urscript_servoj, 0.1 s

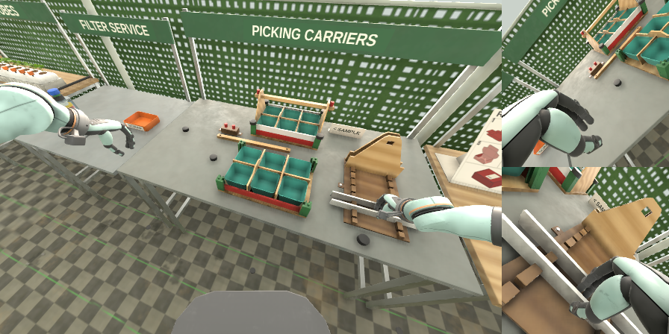R joints 52 97 -85 120 38 -49 111, 405 -434 37, -1 0 -100, 94 -34 -1, 15, tips 13 25 104, 17 53 105, 4 53 105. L joints 51 92 -39 107 107 -64 30, 503 361 240, 0 0 -100, -94 34 0, 18, tips 13 -24 105, 18 -55 105, 3 -54 105. Torso joints 254. Base. Head 0 42. Camera 134 0 579, 66 0 -75, 0 -100 0
servoj([0.9058, 1.6887, -1.4861, 2.0951, 0.6588, -0.8604, 1.9346]) # right
rq_move(206) # right
set_thumb([0.013, 0.025, 0.104]) # right
set_index([0.017, 0.053, 0.105]) # right
set_middle([0.004, 0.053, 0.105]) # right
servoj([0.8925, 1.6118, -0.6848, 1.8745, 1.8668, -1.1164, 0.5191]) # left
rq_move(198) # left
set_thumb([0.013, -0.024, 0.105]) # left
set_index([0.018, -0.055, 0.105]) # left
set_middle([0.003, -0.054, 0.105]) # left
set_torso([0.254])
set_base([0.000, 0.000, 0.0000])
set_head([-0.0015, 0.7336])

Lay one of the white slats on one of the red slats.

rq_move(225) # right
set_thumb([0.013, 0.029, 0.104]) # right
set_index([0.017, 0.047, 0.105]) # right
set_middle([0.004, 0.048, 0.105]) # right
set_thumb([0.013, -0.023, 0.105]) # left
set_index([0.018, -0.054, 0.105]) # left
set_base([0.000, 0.000, -0.0001])
